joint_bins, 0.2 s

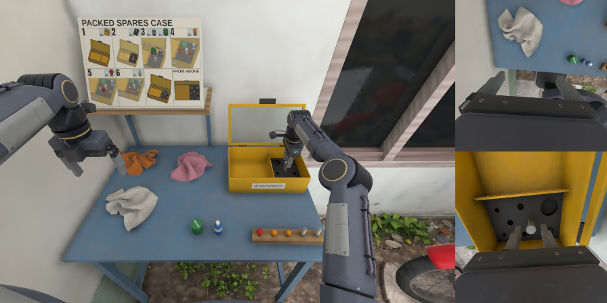R joints 8 67 20 30 -39 85 -86, 683 -270 85, 1 -1 -100, 100 0 1, 40. L joints -9 7 -15 83 -18 89 -6, 411 344 313, 0 0 -100, 1 -100 0, 110. Torso joints 475. Base. Head 0 41. Camera 58 0 697, 75 0 -66, 0 -100 0

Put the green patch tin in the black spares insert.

125 127 128 121 129 136 127 99 128 128 128 128 128 128 128 255 128 128 128 128 128 128
